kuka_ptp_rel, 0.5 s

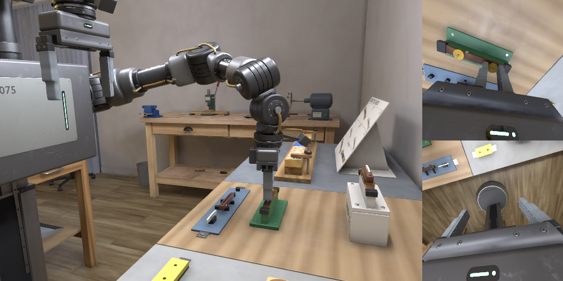R joints 160 11 -124 117 -41 54 -161, 376 -91 334, 0 0 -100, 0 -100 0, 110. L joints 105 14 -119 65 -73 23 150, 641 202 73, 0 0 -100, 15 -99 0, 21. Torso joints 685. Base. Camera 779 -487 339, -38 91 -19, 92 38 -3

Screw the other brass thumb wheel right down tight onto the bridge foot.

R: PTP_REL {A1 -0.08, A2 -0.05, A3 -0.09, A4 -0.12, A5 -0.01, A6 0.01, A7 -0.12}
L: PTP_REL {A1 -1.30, A2 -0.03, A3 -0.04, A4 -0.42, A5 0.73, A6 -0.85, A7 -0.06}
L: GRIP(16.1)
